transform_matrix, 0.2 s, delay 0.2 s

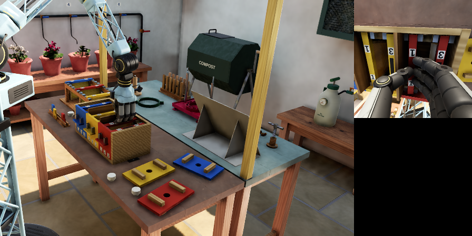R 426 -386 170, 9 12 -99, -60 -79 -15, 0, tips 0 -11 176, 30 8 178, 0 8 177, -30 8 179. Base. Camera -967 -970 832, 90 20 -40, 25 -97 7
matrix: 0.796 -0.599 0.086 0.426 -0.606 -0.787 0.118 -0.386 -0.003 -0.146 -0.989 0.170; gripper: 0.000; thumb: 0.000 -0.011 0.176; index: 0.030 0.008 0.178; middle: 0.000 0.008 0.177; ring: -0.030 0.008 0.179
base: 0.000 0.000 0.000

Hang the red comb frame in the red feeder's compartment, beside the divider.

matrix: 0.795 -0.600 0.088 0.427 -0.606 -0.786 0.119 -0.386 -0.003 -0.148 -0.989 0.169; gripper: 0.005; thumb: 0.000 -0.018 0.176; index: 0.030 0.017 0.178; middle: 0.000 0.016 0.178; ring: -0.030 0.017 0.178
